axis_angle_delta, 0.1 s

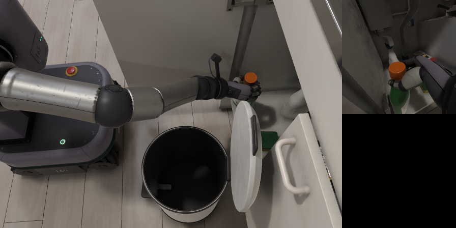R 711 -35 346, 58 64 -50, 75 -67 0, 25, tips 13 20 104, 17 54 104, 3 61 105, -11 66 102. Camera 484 -494 1081, -4 45 -89, 100 -6 -8

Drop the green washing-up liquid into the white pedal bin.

position: -0.1 -0.1 0.4; rotation: 0.44 0.05 0.90 0.1; gripper: 1.1; thumb: 0.2 2.7 -1.0; index: 0.0 -1.6 -0.6; middle: 0.0 -0.9 -0.3; ring: 0.0 -0.4 0.0
